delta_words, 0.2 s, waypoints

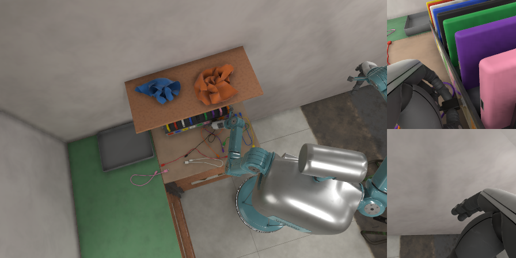R 597 999 543, 0 100 0, 39 0 92, 96, tips 15 -12 123, 21 106 124, 4 106 125. L -2 1630 612, -18 86 47, 94 1 35, 4, tips 15 -35 105, 18 -63 107, 7 -44 63. Base. Camera 1653, -9 94 33, 100 9 0

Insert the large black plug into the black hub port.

R right 0 L right 4 down 1 near 12 tipnear 1 cw 1 close 1t500499500i500500500m500500500 B500500500
